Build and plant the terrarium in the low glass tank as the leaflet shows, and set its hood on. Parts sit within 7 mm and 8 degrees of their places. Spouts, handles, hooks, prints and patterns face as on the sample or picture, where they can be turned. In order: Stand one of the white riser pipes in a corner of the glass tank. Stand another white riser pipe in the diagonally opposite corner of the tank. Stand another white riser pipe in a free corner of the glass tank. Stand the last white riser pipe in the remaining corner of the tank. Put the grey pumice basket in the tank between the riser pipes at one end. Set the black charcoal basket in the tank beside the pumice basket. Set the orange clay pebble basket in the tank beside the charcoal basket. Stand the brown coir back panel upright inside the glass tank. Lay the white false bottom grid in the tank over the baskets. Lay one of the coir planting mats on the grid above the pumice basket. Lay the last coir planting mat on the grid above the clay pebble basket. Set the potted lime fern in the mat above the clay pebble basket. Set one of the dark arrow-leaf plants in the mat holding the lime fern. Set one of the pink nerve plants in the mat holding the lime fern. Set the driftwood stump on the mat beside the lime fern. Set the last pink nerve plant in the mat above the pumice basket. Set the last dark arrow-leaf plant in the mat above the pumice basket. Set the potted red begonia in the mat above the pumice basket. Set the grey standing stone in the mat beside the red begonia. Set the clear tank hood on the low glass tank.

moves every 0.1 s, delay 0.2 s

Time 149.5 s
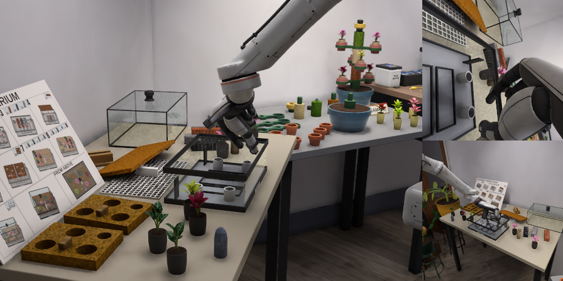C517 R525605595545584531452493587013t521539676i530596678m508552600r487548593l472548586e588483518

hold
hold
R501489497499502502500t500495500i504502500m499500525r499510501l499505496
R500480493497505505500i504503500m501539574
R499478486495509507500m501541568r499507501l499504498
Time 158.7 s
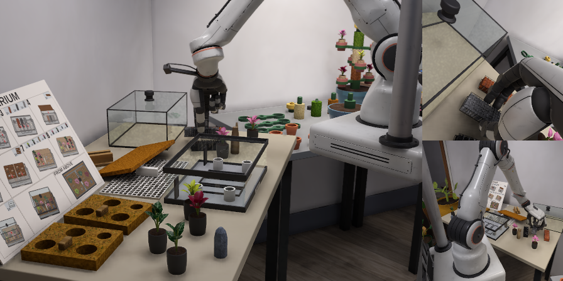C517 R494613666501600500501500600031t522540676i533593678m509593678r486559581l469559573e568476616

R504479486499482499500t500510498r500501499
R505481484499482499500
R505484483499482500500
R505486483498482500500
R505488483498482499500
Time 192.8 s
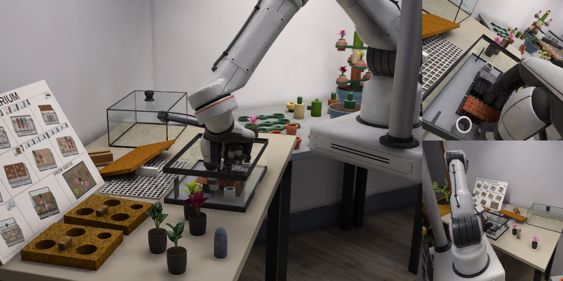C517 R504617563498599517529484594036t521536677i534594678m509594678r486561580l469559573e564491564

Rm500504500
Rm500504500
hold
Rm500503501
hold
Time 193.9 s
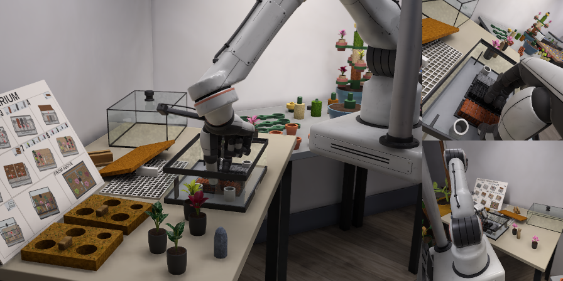C517 R504611562498599517528484595043t521534677i534596678m509600679r486561580l468559573e565489564

R487473514503483499500r499498508l501498507
R484479517503482499500l501499506
R483483518503482500500r499500503l500500504
R484487518504482500500r500500503l500500502
R484490519504482500500r500500503l500500503
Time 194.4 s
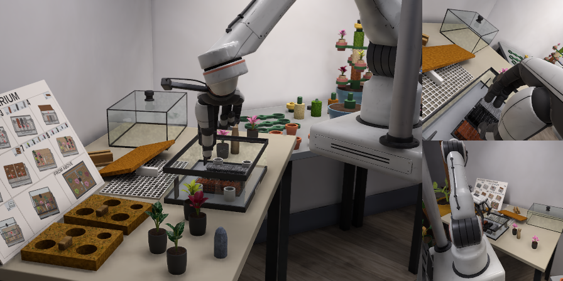C517 R497596568495598519499480598041t521535677i534597678m509598678r486558589l469556581e573479570

R484493519503482501500r500500503l501500502
R484494519503482501500r500500503l501500502
R485495519504482501500l501499501
R485497519503482501500r500500501
R484498519503482502500
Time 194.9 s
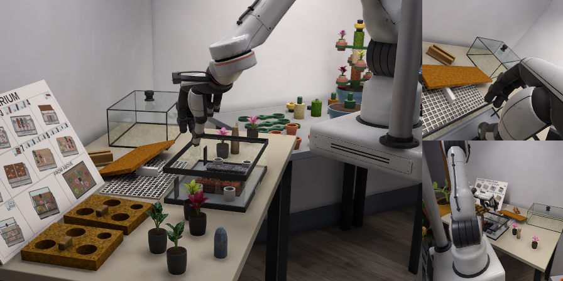C517 R487592578488597522465475590041t521535677i534597678m509598678r486557593l470556584e579473577

R484498520503481502500
R484500519503481502500
R484502520503482503500
R483503521502482503500
R482505522502482503500
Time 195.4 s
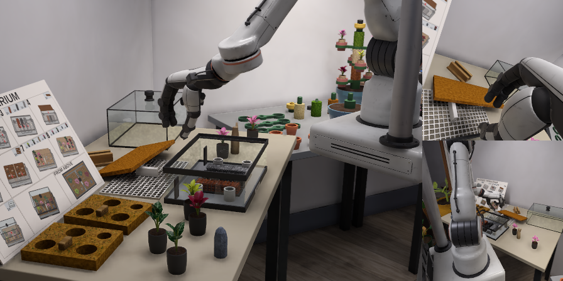C517 R478591588479595522436470571041t521535677i534597678m509598678r486557594l470555585e583469585

R481507522502482503500
R482512522502482503500
R483518521502483503500
R486524517501485503500
R491524510500491502500
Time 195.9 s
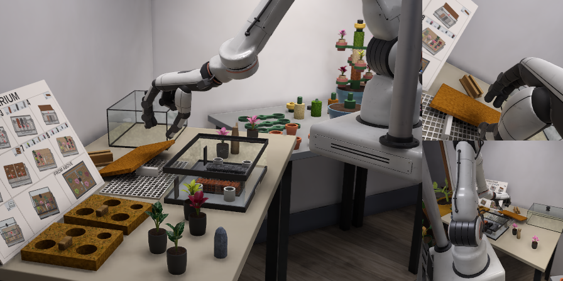C517 R467596600469594517417465544041t521535677i534597678m509598678r486557594l470555585e582468593

R496519504
R498509501
R500502501
R501499501500500501500
hold
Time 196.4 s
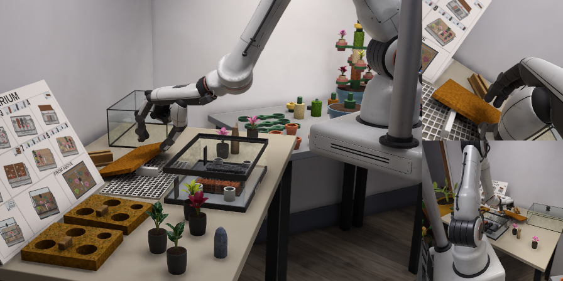C517 R463605603466593514414463534041t521535677i534597678m509598678r486557594l470555585e573472596

hold
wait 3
R502499499
hold
hold
hold
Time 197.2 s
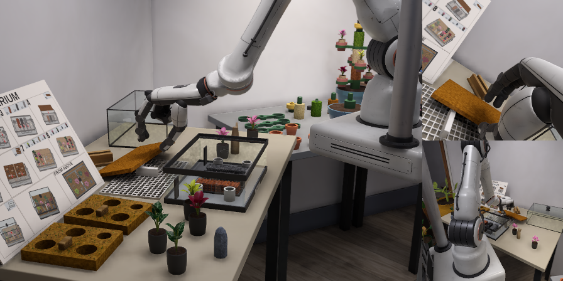C517 R463605603465593514414463534041t521535677i534597678m509598678r486557594l470555585e573472596

R500506502t500498500i500503500m500502500
R498513503
R498517503
R497514502
R497511502
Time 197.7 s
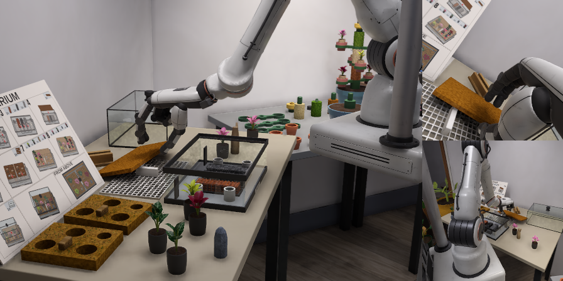C517 R462608604466593514414463534044t521534677i534599678m509599678r486557594l470555585e570474596

R495508503
R495506503
R495505503
R496504502
R496503502
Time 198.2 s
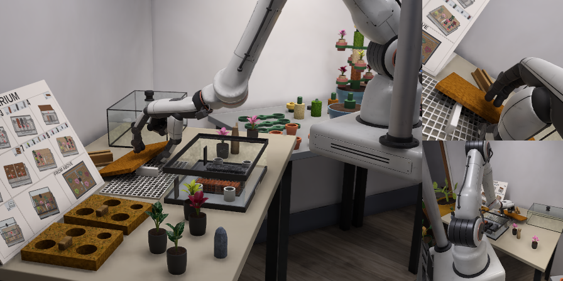C517 R460615605466593514414463534045t521534677i534600678m509600678r486557594l470555585e564478596

R496503502
R497502502
R497501502
R497501502
R497501502
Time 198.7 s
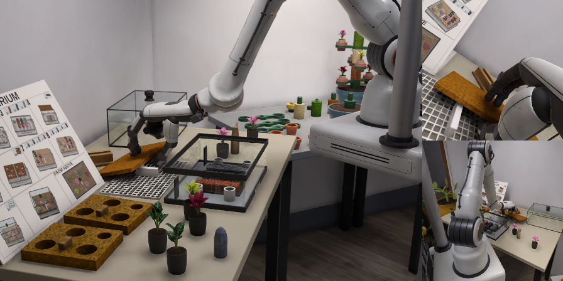C517 R457617606466593514414463534045t521534677i534600678m509600678r486557594l470555585e561480596

R496499502
R497496501
R498495501
R498494501
R498493502
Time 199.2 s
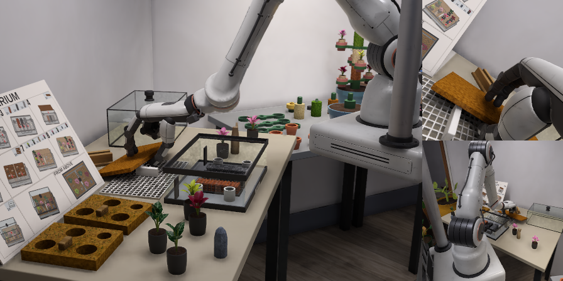C517 R455617607466593514414463534045t521533677i534600678m509600678r486557594l470555585e560481597

R497491502
R495489503
R493487503t500500499
R492485504
R492485504
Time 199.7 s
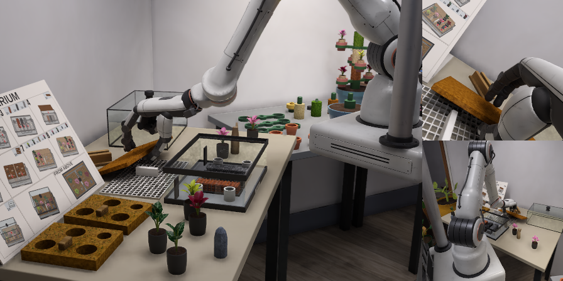C517 R453613608465593514414463534045t521533677i534600678m509600678r486557594l470555585e562480598

R491486504
R490487504
R489487505t501501500
R488488505
R488489505
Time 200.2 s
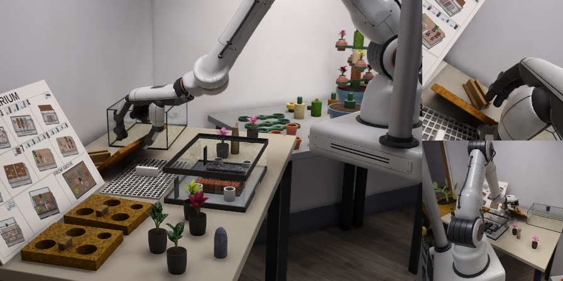C517 R447606610466593514414463534046t521533676i534600678m509600678r486557594l470555585e564478599

R490491505
R492492504t500501501
R496495502
hold
hold
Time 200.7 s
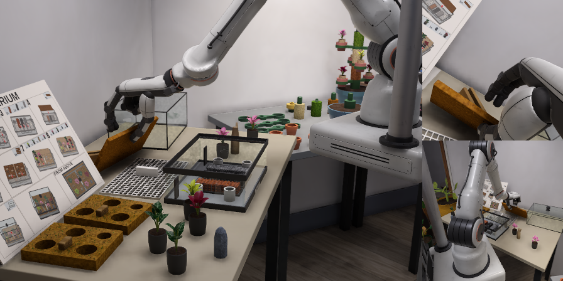C517 R441601612466593514414463534046t522533676i534600678m509600678r486557594l470555585e564478601

R501499500
Rt499504500i500496500m500497500
Rt499507500i500493500m500494500
hold
Rt500507500i500493500m500494500
Rt500506500i500493500m500494500
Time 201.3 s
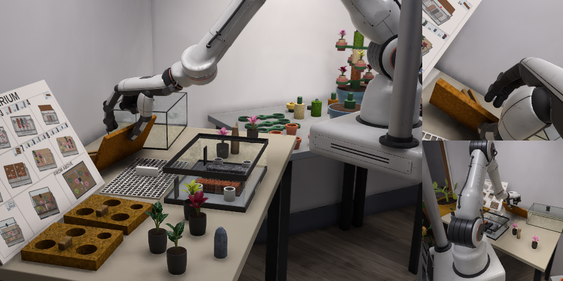C517 R440601613465593514414463534038t521537677i534596678m509597678r486557594l470555585e564478601

Rt500506500i500493500m500494500
Rt500506499i500493499m500494499
Rt500506499i500493499m500494499
Rt500506500i500494500m500495500
Rt500504500i500496500m500496500
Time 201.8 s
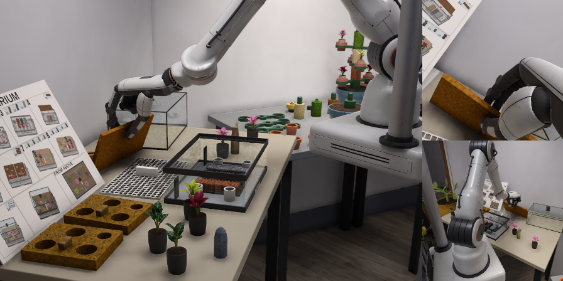C517 R440601613465593514414463534019t521546677i534585678m509587678r486557594l470555585e564478601

Rt500499500i499500500m500496500
Rm500495500
Rt501506498i499497499m500499499
Rt502517496i499492498m499496498r500500497l500501497
Rt502525492i498488496m499492495r500500496l501500496
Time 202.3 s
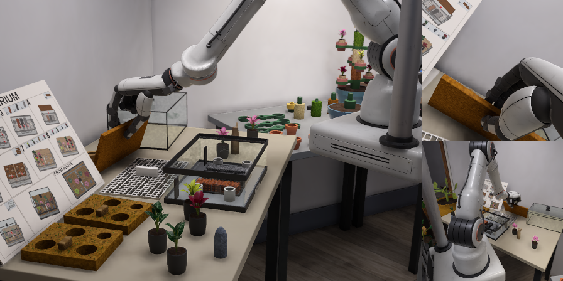C517 R440601613465593514414463534011t521548677i533581678m509580678r486557594l470555585e564478601

Rt503526491i497487495m499489494r500500496l501501496
Ri497486495m499488494r500500496l501501496
Rr500500496l501501496
Rr500501496
Rr500501496l500501497
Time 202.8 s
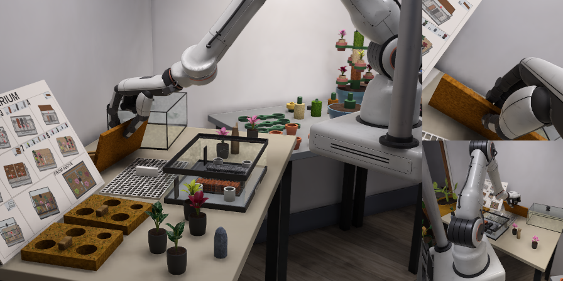C517 R440601613465593514414463534006t521552676i533579678m509580677r486557589l470556580e564478601

hold
R501498500r499501496l500501497
R501493500
R501488500r500501497l500501497
R501483500
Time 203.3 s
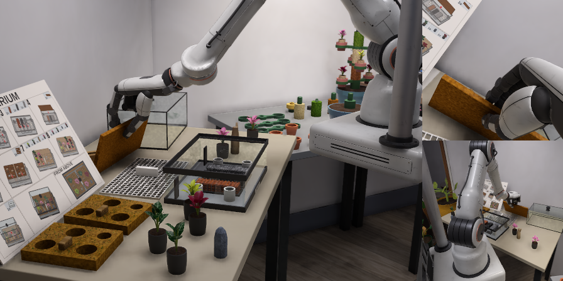C517 R440601613465593514414463534006t520552676i533579678m509580677r486558582l470558575e564478601

R502481500r500502498l500501499
R502477500
R501475500
R501470500
R501466500
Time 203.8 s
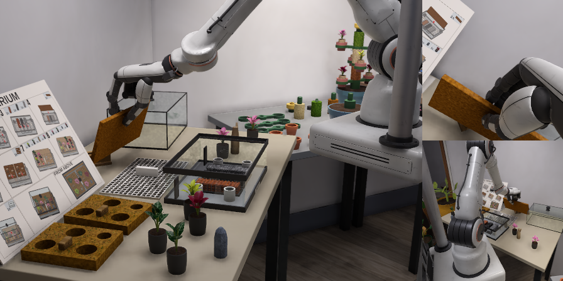C517 R440591613465593514414463534006t520552676i533579678m509580677r486560580l469559572e569475601

R501459500
R503456500
R508455495500500498500
R516460489499500497500
R527473480499499495500
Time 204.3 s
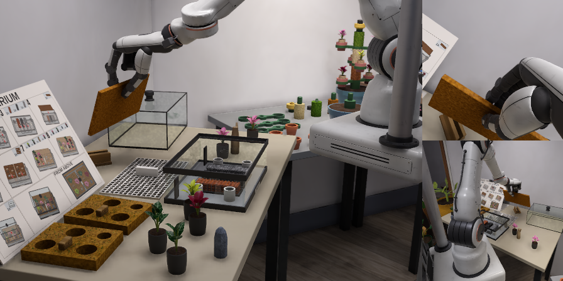C517 R441570612465593514414463534006t520552676i533579678m509580677r486560580l469559572e579468601

R537486474499498492500
R541494470498497491500
R541499470497497490500
R540502471497498489500
R539505471498498489500
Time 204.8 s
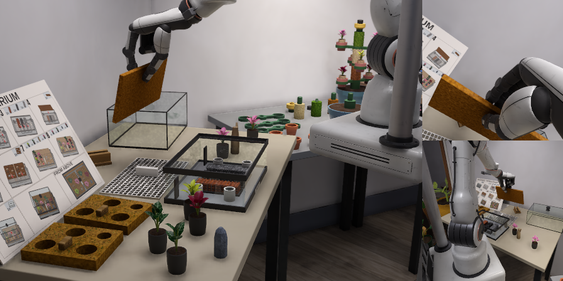C517 R458560599475596510409473532006t520552676i533579678m509580677r486560580l469559572e596462600

R535507474498498490500
R531509478498498491500
R528511480498498492500
R524514483498498493500
R520516486499499494500t504525491i497486494m499489495r499501499
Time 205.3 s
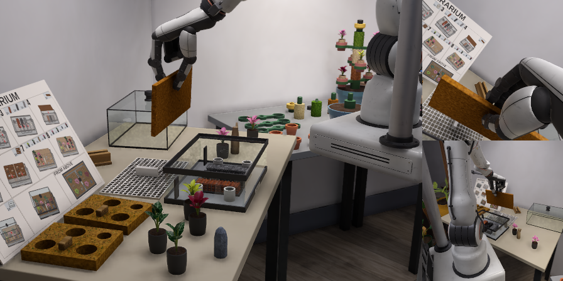C517 R477563584491599506405489530006t520552676i533579678m509580677r486560580l469559572e607460600

R517517489499499495500
R511517494
R505514497499500498500
R502508500
R501502500500500499500
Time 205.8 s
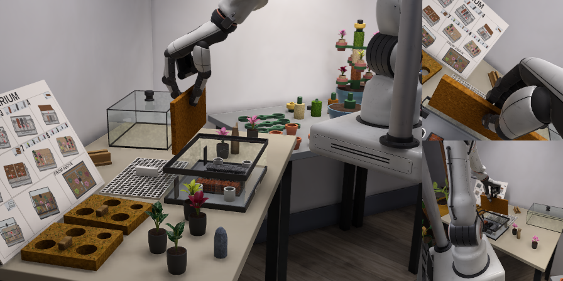C517 R486572578498600504404497528006t520552676i533579678m508580677r485561579l469559572e607460600

hold
hold
hold
R501501500500500501500
R501503500501500502500
R501504499501501502500
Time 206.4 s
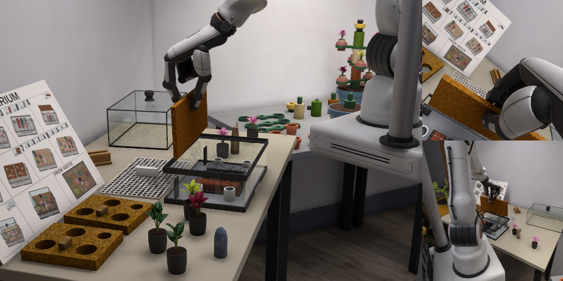C517 R486573578500600504404499528006t520552676i533579678m508580677r485561579l469559572e606460599

R500504499501501502500
R500504499
R501504499501500501500
R501504500
R501504501
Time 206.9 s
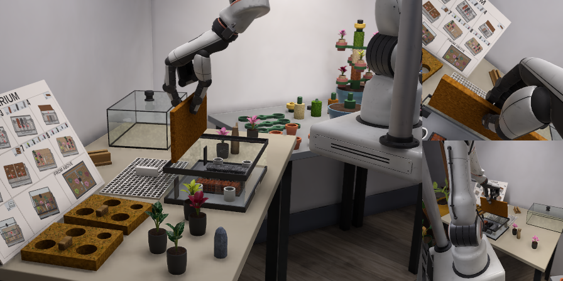C517 R486576577497600506404495529006t520552676i533579678m508580677r485561579l469559572e605460598

R501504501
R501505500
R501504499
R500504499500500501500
R500504499
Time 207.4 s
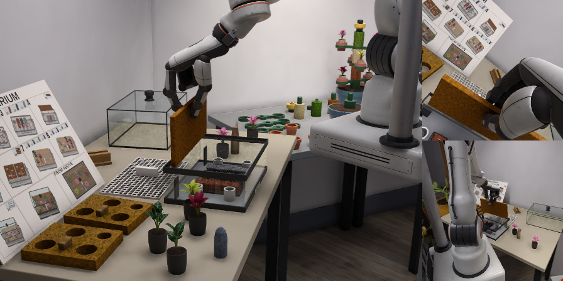C517 R486579577496600506404495529006t520552676i533579678m508580677r485561579l469559572e603460598

R501504500
R501503501500500501500
R500503502499500501500m500490496r500501500
R500504503499500501500
R500504504499501501500
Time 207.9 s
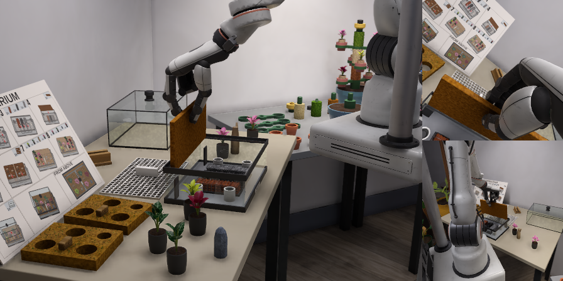C517 R486582576495600506404494529006t520552676i533579678m508580677r485561579l469559572e602461597

R499504503499500501500
R499503503499500501500
R500504502
R501504501
R501504500
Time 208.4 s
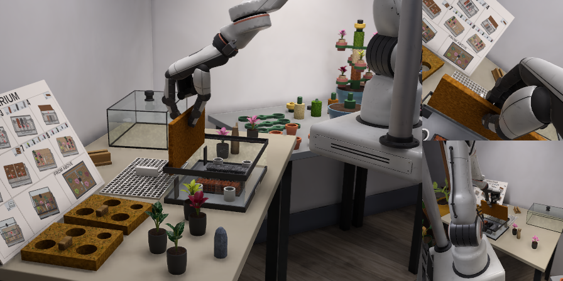C517 R485584578494600504405493529006t520552676i533579678m509580678r486561579l469560572e601461597

R500504500
R500504501499500500500
R501503501
R501502501
hold
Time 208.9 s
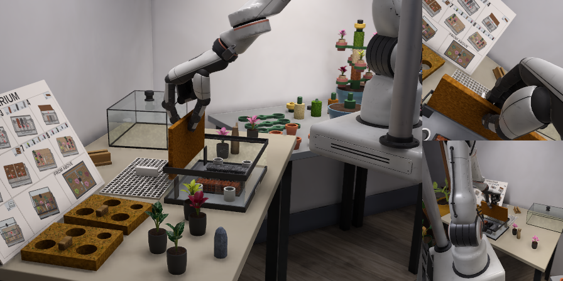C517 R485587578494600504405493530006t520552676i533579678m509580678r486561579l469560572e599461597

hold
hold
R501507501500500499500
R500514501500500498500
R500517501
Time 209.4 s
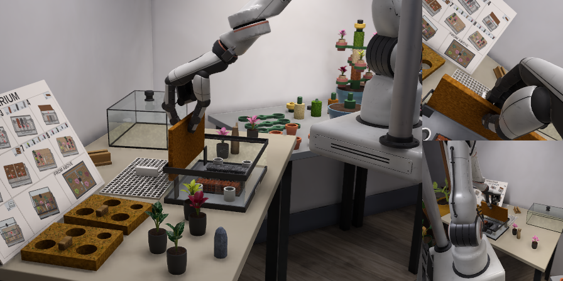C517 R485588578494600503405493530006t520552676i533579678m509580678r486561579l469560572e598462597

R500514501499500499500
R501512501
R500509500
R501507500
R501504500
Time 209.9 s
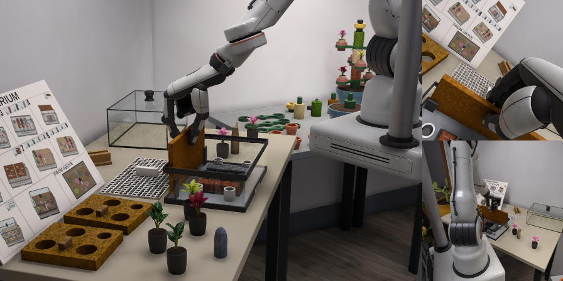C517 R485597578497600503405496530006t520552676i533579678m509580678r486561579l469560572e593463595

R501502501
hold
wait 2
Rt502513496i499493497m500495497
Rt501500500i500499500m500499500
Rt500499500i500501500m500501500
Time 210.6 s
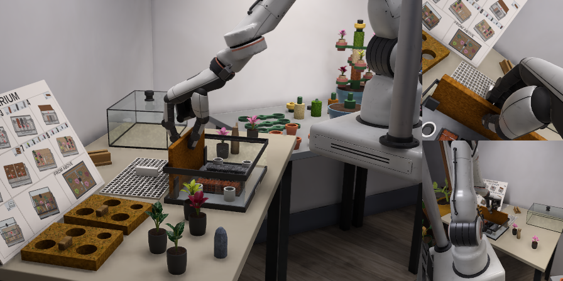C517 R484599578497600503405496530006t520552676i533579678m509580678r486561579l469560572e591464594

Rt500499500i500501500m500502500
Rt500499500i500502500m500502500
Rt500498500i500503500m500503500
Rt500492500i500508500m500507500r500497504l501497503
Rt501494500m500507500r500496505l500498504
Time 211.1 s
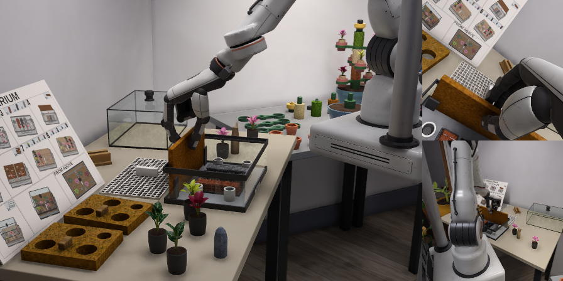C517 R484599578497600503405496530011t520549677i533582678m509582678r486561579l469560572e591464594

Rr500498508l501498508
Rr500499506l501500505
Rl501500503
Rr500500503l500500502
Rr500500503l500500502
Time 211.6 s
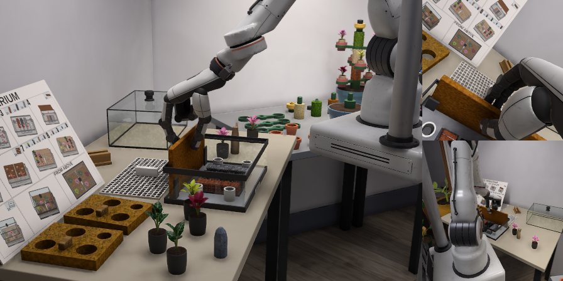C517 R484599578497600503405496530025t521543677i533589678m509590678r486557588l469557580e591464594

Rr500500503l500500502
Rr500500503l501500502
hold
Rl501499501
R501494500l500499501
R501485500
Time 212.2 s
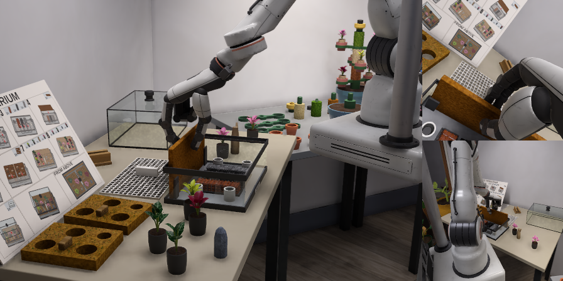C517 R484599578497600503405496530025t521543677i533589678m509590678r486557593l470557584e591464594

R501475500500499500500
R500466500501498499500
R495467502504496497500
R487475504507492494500
R482486506509489491500
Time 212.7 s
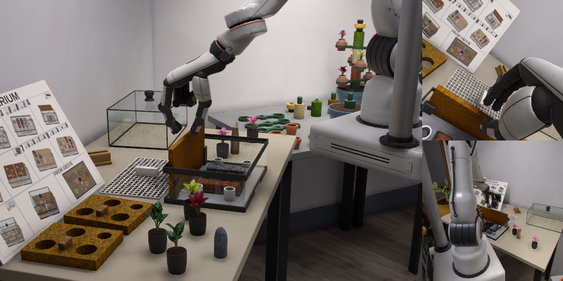C517 R484587578497600504404496528025t521543677i533589678m509590678r486557593l469556584e597462596

R481494507509487490500
R481498508508486490500
R482501507506486489500
R484503506504486489500
R486504506503485490500
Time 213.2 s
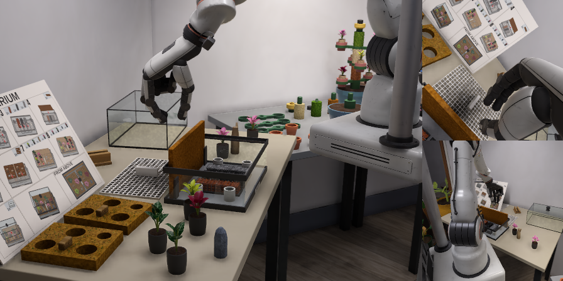C517 R475582582512597520401511506025t521543677i533589678m509590678r486557594l469556584e590464595

R488505506501484491500
R489506506500484491500
R489507505499484492500
R490507505497484493500
R492507505496483494500
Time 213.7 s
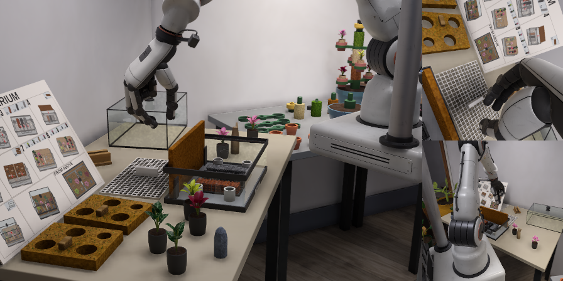C517 R468585585524593529407531478025t521543677i533589678m509590678r486557594l469556584e576471595

R493508505496483495500
R494508504495483496500
R494509504494483496500
R495509505493483497500
R496510504492483498500
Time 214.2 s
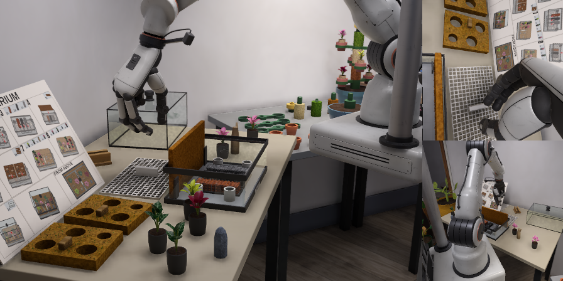C517 R463589587525592530424538447025t521543677i533589678m509590678r486557594l469556584e566477598

R497510504492484500500
R498510504492484501500
R499511504491484502500
R499512504490485502500
R500513504490485503500
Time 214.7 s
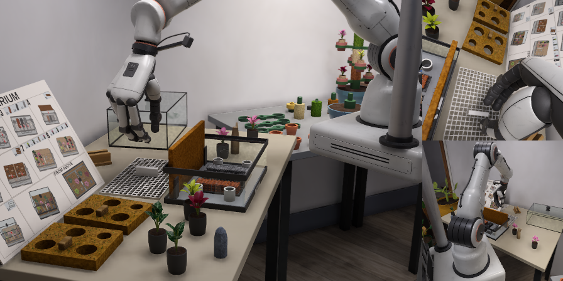C517 R460596589517596524446529421025t521543677i533589678m509590678r486557594l469556584e558483603

R500514504489486504500
R500514504489487505500
R501514504490489505500
R502513502492491505500
R502511502494494504500
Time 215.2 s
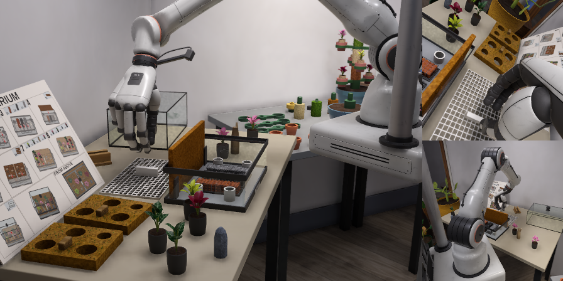C517 R459604590505600508468509406025t521543677i533589678m509590678r486557594l469556584e553489609

R501506501496497502500
hold
hold
hold
hold
